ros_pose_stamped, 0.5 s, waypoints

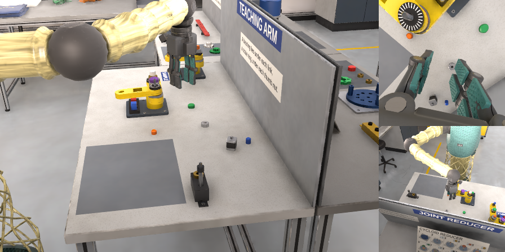R 814 40 166, -1 0 -100, 87 49 -1, 42. Base. Camera 699 -1199 652, 9 88 -47, 99 -12 -2
pose: {position: {x: 0.8139, y: 0.0403, z: 0.1660}, orientation: {x: -0.507, y: -0.862, z: 0.002, w: 0.002}}
gripper: {position: 0.0417}
base: {forward: 0.0000, left: 0.0000, turn_left: 0.000}

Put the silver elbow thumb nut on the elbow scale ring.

pose: {position: {x: 0.8818, y: 0.0230, z: 0.0555}, orientation: {x: -0.248, y: -0.969, z: -0.002, w: -0.002}}
base: {forward: 0.0002, left: 0.0000, turn_left: 0.000}
